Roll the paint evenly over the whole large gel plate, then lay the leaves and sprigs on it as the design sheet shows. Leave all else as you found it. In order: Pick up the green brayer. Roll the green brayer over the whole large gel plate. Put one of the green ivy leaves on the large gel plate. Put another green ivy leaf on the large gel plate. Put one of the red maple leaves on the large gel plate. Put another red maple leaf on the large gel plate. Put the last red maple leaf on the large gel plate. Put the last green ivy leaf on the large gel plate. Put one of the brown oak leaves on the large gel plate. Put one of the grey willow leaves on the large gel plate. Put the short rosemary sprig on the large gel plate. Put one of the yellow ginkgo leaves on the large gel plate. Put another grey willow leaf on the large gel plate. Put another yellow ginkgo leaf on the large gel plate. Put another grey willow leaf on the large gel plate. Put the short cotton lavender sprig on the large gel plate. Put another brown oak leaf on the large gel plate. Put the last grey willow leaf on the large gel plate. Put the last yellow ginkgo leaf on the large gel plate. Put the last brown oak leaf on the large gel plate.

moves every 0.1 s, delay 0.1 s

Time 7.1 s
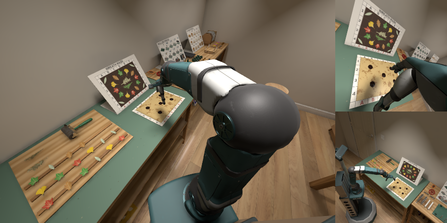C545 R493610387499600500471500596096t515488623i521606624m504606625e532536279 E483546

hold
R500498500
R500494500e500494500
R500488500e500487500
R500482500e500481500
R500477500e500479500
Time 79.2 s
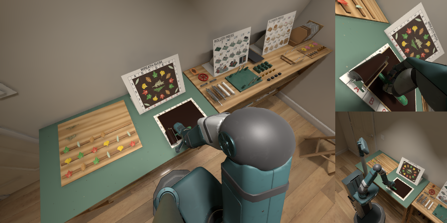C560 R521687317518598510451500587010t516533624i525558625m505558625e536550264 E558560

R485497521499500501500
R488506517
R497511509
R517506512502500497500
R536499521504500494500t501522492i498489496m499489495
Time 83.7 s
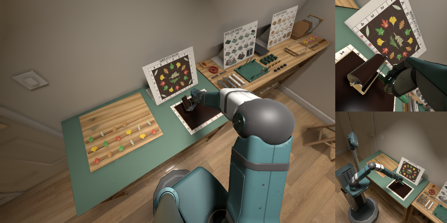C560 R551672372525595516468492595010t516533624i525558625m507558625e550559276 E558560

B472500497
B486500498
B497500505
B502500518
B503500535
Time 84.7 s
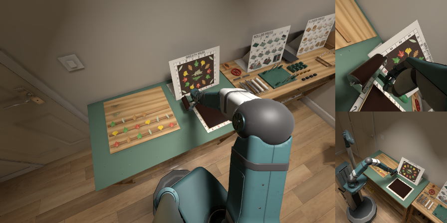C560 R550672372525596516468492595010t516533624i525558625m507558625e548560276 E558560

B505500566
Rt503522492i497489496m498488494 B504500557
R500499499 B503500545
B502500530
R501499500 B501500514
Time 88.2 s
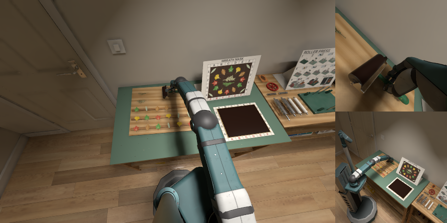C560 R514690405500600500485500599010t516533624i524558625m506558625e536605295 E558560

R499507499t500517494i498491496m500492496
Rt500506499i499497499m500497499
Rt500499500i500501500m500501500
Rt500497500i500503500m500503500
R500500500t500496500i500505500m500505500
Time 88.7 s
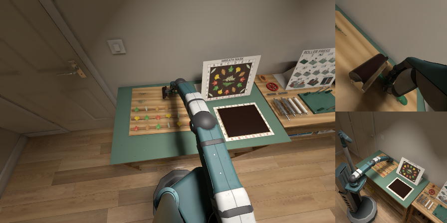C560 R514692405499600500485500599015t516530625i524560625m506560626e535607296 E558560

Rt500486499i501515499m500516499
Rt500489500i500514500m500514500
Rt500493500i500510500
Rm500503500
hold
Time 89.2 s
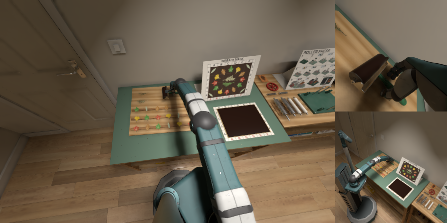C560 R514692405499600500485500599041t515519625i524574625m506575625e535608296 E558560

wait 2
R500489500
R500479500
R500473500
R500476499
R500485499
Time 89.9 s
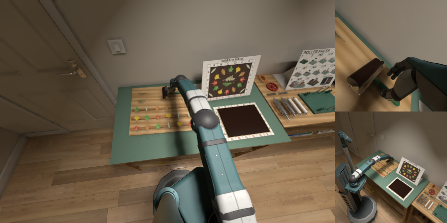C560 R513683405499600500485500599041t515519625i524574625m506575625e536601295 E558560

R500494500
hold
hold
hold
Rt500497500i499505501m500495498
Rt500488501i497515502m499481487
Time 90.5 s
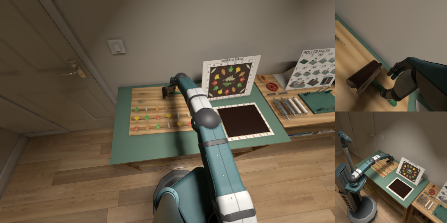C560 R513682405499600500485500599041t515519625i524575625m506575625e536600295 E558560

Rt500478501i496523501m499473471
Rt500475499i495524498m500475456
Rt500480497i494516496m501487467
Ri495508497m501498482
Rm501500492
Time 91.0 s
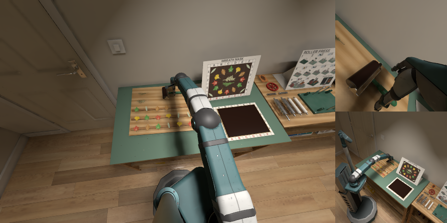C560 R513682405499600500485500599067t515491624i517603625m506543580e536600295 E558560

hold
hold
hold
R497488497500499499500t500506501i500495501
R490476493500497499500t500516501i500487501
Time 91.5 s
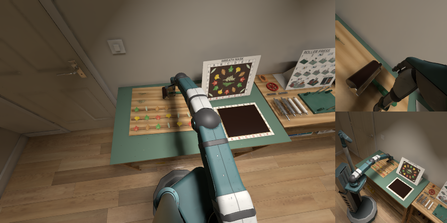C560 R513681405499600500485500599070t515488623i515604624m506543574e536600295 E558560

R472473483501492498500t500515501
R454480473501488497500t500512500i500493499
R444489467501485496500t500505500i500492499
R442498465501484496500t500506500i500496500
R441504465502484496500t500505500i500495500
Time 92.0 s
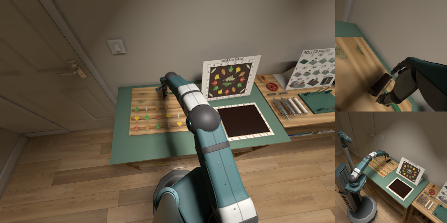C560 R494672393505600502466499594044t515506624i515587625m506543574e529586289 E558560

R440509464502484496500t500505500i500497500
R440512464502484496500t500511500i500490500m500500497
R441516465502484496500t500503500i500496500m500500499
R442519466502484497500t500498500i500501500m500500501
R445521467502485497500m500500502
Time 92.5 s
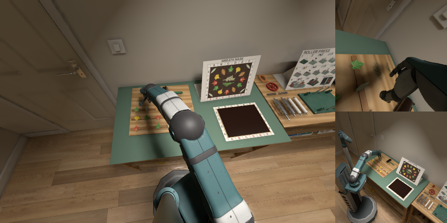C560 R461679374511599509438499578033t515514624i515580625m506543573e512583281 E558560

R455519472501488498500
R468513480501491498500
R482507489
hold
hold
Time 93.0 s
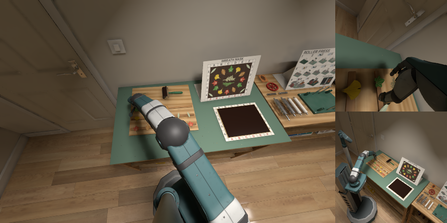C560 R447685366512598512428500569038t515510624i515583625m506544574e505587279 E558560

hold
R499511498501499500500
R498522498
R498524498
R499516500t500506500i500495500
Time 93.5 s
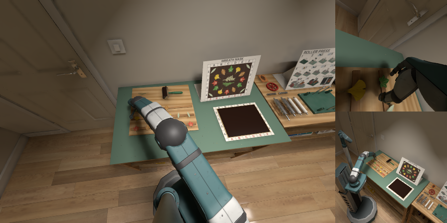C560 R446691366512598513427500568038t515510624i515583625m506544574e504590280 E558560

R500508500
Ri500495500
Rt500504500i500495500
Rt500504500i500495500
Ri500495500
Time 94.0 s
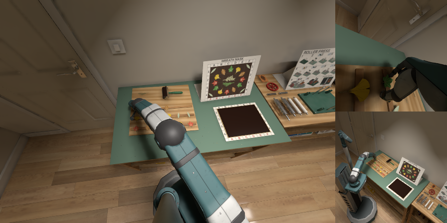C560 R446694366512598513427500568027t515517625i515575626m506544574e504593280 E558560

Rt500504500i500495500
Rt500504500i500495500
Rt500504500i500495500
Rt500505500i500495500
Rt500505500i500495500
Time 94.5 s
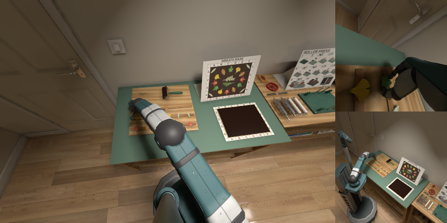C560 R446694366512598513427500568019t516522625i515569626m506544574e504593280 E558560

Rt500501499i500498499
Rt500501499i500498499m500500499
Rm500500498
hold
Rm500500498
hold
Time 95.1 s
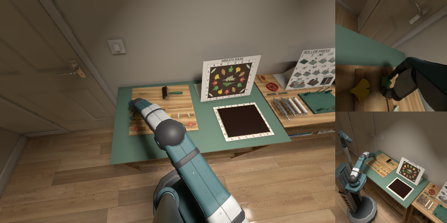C560 R446694366512598513427500568019t515522624i515568625m506544572e504593280 E558560

R501498499
R505487499
R513477498500502500500
R535481496499506501500
R557491493499510502500
R570497491498512502500
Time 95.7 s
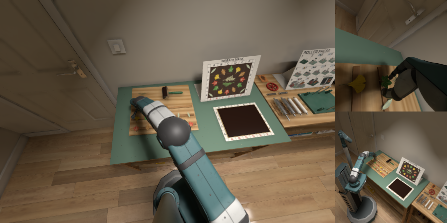C560 R453687365512599513430499571019t516522624i515568625m506544572e508584279 E558560

R572497491498513502500
R572498492498514502500
R573499492498515502500
R573499492498515502500
R574498492499516502500
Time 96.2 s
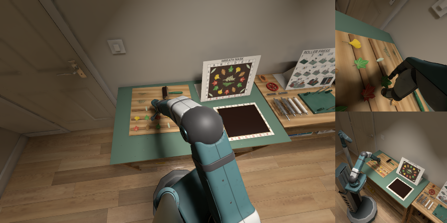C560 R488686359510599508449498586018t516522624i515568625m506544572e523568278 E558560

R574498492499516502500
R574498492499517502500
R574499492499517502500
R575499491499518502500
R575499491499518502500
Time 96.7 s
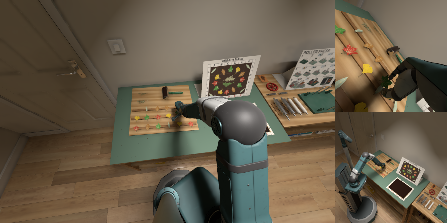C560 R529685353506600504479498598018t516522624i515568625m506544572e543559275 E558560

R575500491499518502500
R575500492499519502500
R575500491500519502500
R576501491500519502500
R576501491500519502500
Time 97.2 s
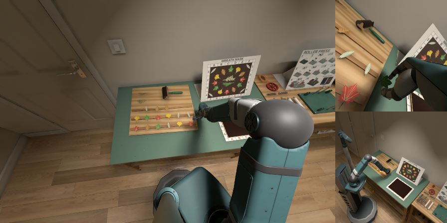C560 R566685348501600502513498599018t516522624i515568625m506544572e560558273 E558560

R576501490500519502500
R576502490501519502500
R575502490501518502500
R576502490501518502500
R576502489501518502500
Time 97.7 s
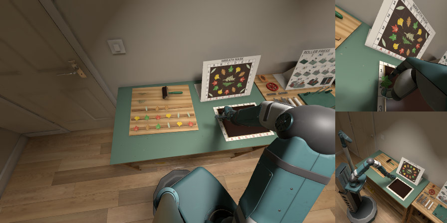C560 R603686343497600503545499589018t515522624i515568625m506544572e577560270 E558560

R576502489501517502500
R575501489501516502500
R575502489501516502500
R575502489502516502500
R572502489502514501500
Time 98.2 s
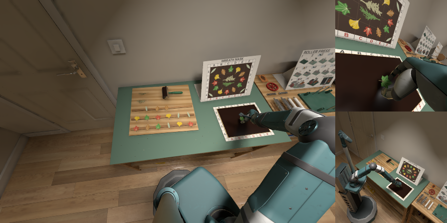C560 R636687339494600506568500574018t515522624i515568625m506544572e590566267 E558560

R559501490502511501500
R543501492501508500500
R525500495501504500500
hold
hold
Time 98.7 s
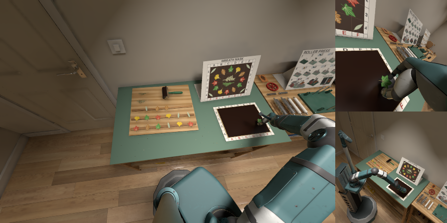C560 R662687335493599509580500560018t515522624i515568625m506544572e601574265 E558560

hold
R501500500500500500500
hold
R500504500
R500510500
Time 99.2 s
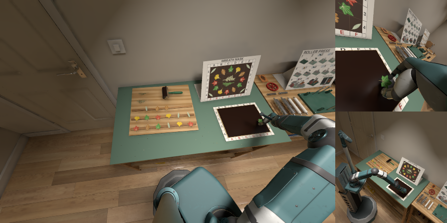C560 R663687335493599509580500560018t516522624i515568625m506544572e601574265 E558560

R500513501
R500512501
R500508500t500501500i500499500
Rt500501500i500499500
Rt500498500i500502500
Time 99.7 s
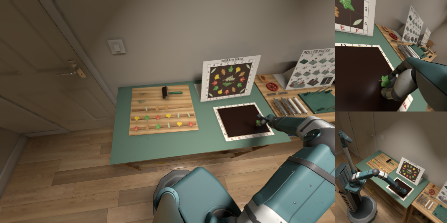C560 R663693335493599509580500560019t515522624i515568625m506544572e602577266 E558560

Rt500495500i500504500
R500500500t500495500i500505500
Rt500498500i500506500m500500501
hold
Rm500500502
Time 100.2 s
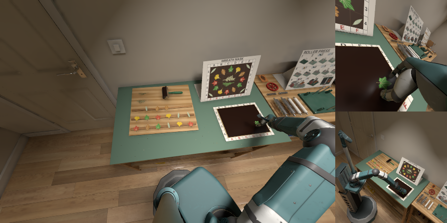C560 R663693335493599509580500560026t515518624i515574625m506544572e603577266 E558560

hold
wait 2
R496490500500501501500t500497500i500502500
R488480499500503504500
R468482499500507511500i500502500
R449491498499512517500
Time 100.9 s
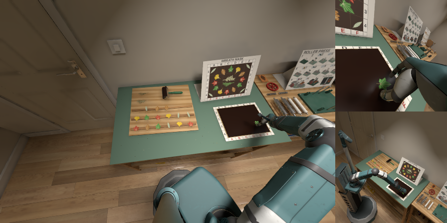C560 R660689335491599509581502559029t515517624i515577625m506544574e601574265 E558560

R439496498498515520500
R436496498497516520500
R435496498495516519500
R435496499494516517500
R434497500492516516500
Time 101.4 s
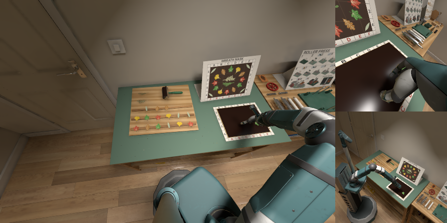C560 R630685334463592512588531536030t515516624i515578625m506544574e589563266 E558560

R433496499491516515500
R433497499490515513500
R433497499489514511500
R433498500487514509500
R432498499486513507500
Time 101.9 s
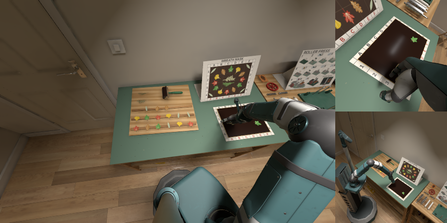C560 R591683333444582512582557501030t515516624i515578625m506544574e572558270 E558560

R432499499485512505500
R433500499485512503500
R433501499485512500500
R434501499485511498500
R434500499485510496500
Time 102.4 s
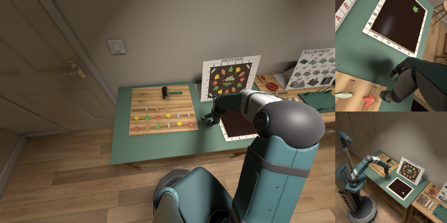C560 R559683333440580506576558471030t515516624i515578625m506544574e558559274 E558560

R434501499485509493500
R434502500485509491500
R435503500486508489500
R434503500488508487500
R435502500489507485500
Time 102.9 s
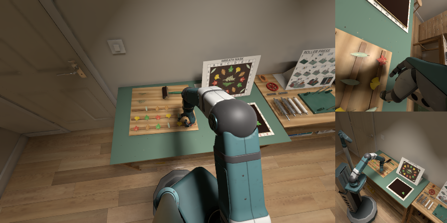C560 R524683332452587493575537445030t515516624i515578625m506544574e537568282 E558560

R435502500490507483500
R438503500492507482500
R450503500495505485500
R465502500497504489500
R483501501498502494500
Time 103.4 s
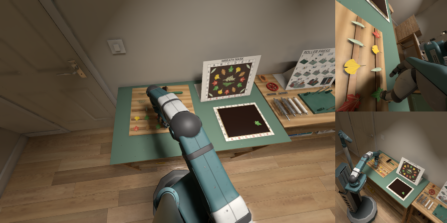C560 R490685331480596482573503432030t515516624i515578625m506544574e512595286 E558560

hold
hold
hold
hold
R500500500
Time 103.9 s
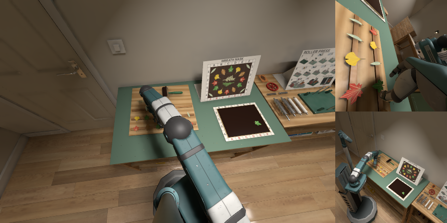C560 R487685332483597481572499431030t515516624i515578625m506544574e510598286 E558560

R500506500502501499500
R499517499504504498500
R499522499504505497500
R500519500
R501512500t500505500i500495500
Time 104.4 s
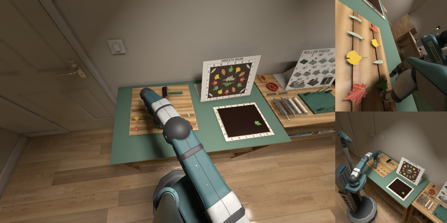C560 R487691332485598486569500427030t515516624i515578625m506544574e510600286 E558560

hold
R500501500t500505500i500495500
Rt500504500i500495500
Rt500504500i500495500
Ri500495500
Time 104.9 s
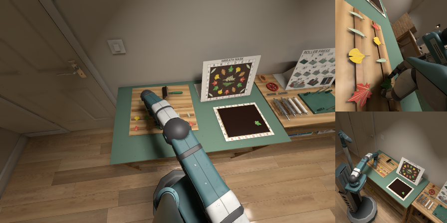C560 R487694332485598486568500427022t515521624i515572625m506544574e510602286 E558560

Rt500504500i500495500
Rt499500500i500499500
Rt500501500i500499500
Ri500499499m500500499
Rt500503499i500497499
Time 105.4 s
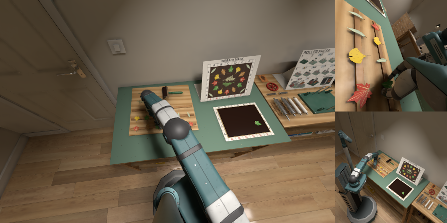C560 R487694332485598486568500427019t515522624i515569626m507544574e510602286 E558560

Rm500500498
Rt500503500
Rt500502500
hold
R502493499500499501500
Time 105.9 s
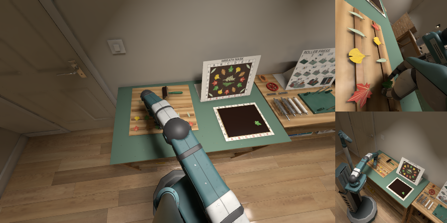C560 R487694332485598486568500427018t515523624i515568625m507544572e510602286 E558560

R506481500501498503500
R519477500502493510500
R540484500503485520500
R556491500505478526500
R562493500508474527500
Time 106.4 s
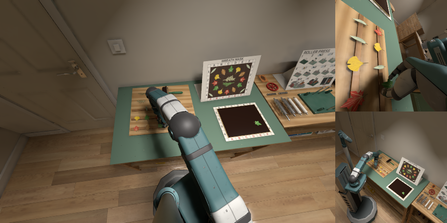C560 R495687332471595487575513435018t515523624i515568625m507544572e517586285 E558560

R561494500511472525500
R559495499514470521500
R558496499516469517500
R557496500517468513500
R556496500518467509500
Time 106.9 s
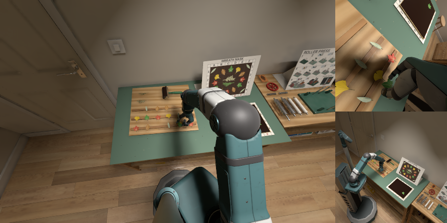C560 R530684332441579481581558492018t515523624i515568625m507544572e545561277 E558560

R556497500518466505500
R556498500518466500500
R555500501518466496500
R554500501517465493500
R553501500515466489500
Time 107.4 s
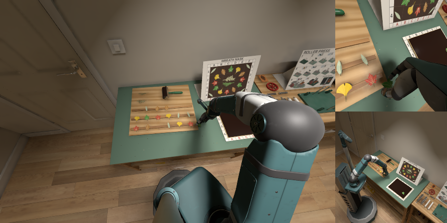C560 R557683331452583473566555551018t515523624i515568625m507544572e557555271 E558560

R553502500514467486500
R552503499513467483500
R551504498512468480500
R550504498510469478500
R549505497508470476500
